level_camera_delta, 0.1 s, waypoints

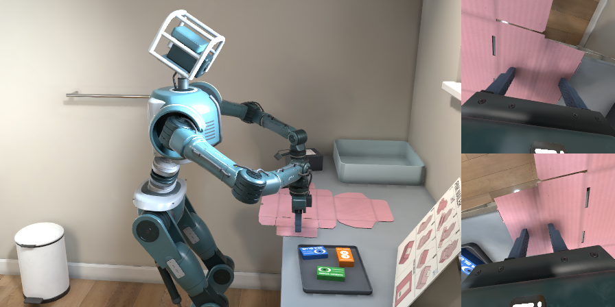R 232 784 1609, 2 100 0, 10 -1 99, 40. L 279 784 1998, 3 100 0, 11 0 99, 89. Base. Camera 1599, 0 31 95, 100 0 0

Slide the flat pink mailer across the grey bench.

R489509501501498503500 L480511504501498502501 B500500500
